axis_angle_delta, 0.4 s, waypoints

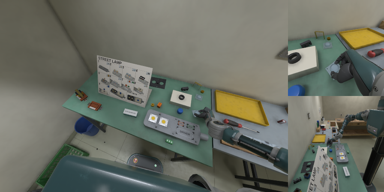R 492 -309 870, 42 39 -82, 69 -73 0, 14, tips 15 27 124, 15 69 125, 6 44 71, -10 40 62, -21 40 56. Base. Camera 123 9 1511, 56 12 -82, 20 -98 0

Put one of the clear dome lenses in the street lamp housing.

position: -0.1 0.2 0.4; rotation: -0.68 -0.01 0.73 0.3; gripper: 0.0; thumb: 0.1 1.5 -0.4; index: 0.2 -1.5 -0.4; middle: 0.0 0.0 -0.5; ring: 0.0 0.0 -0.5; little: 0.0 0.1 -0.3
base: 0.0 0.0 -0.1
